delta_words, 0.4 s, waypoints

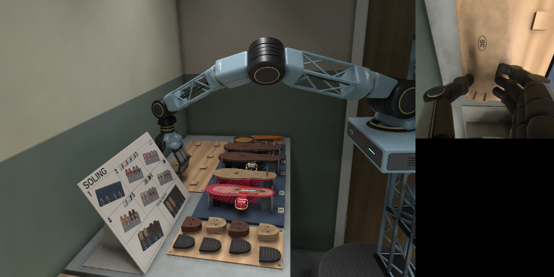R -188 567 1222, 0 100 0, 97 0 -26, 45, tips 0 -35 175, 30 36 177, 0 33 177, -30 30 177. Camera 604, -2 33 94, 100 6 0

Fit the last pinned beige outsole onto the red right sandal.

R right 93 up 71 near 77 tipnear 1 ccw 26 tipleft 1 close 15t500521494i500490498m500490498r500492498
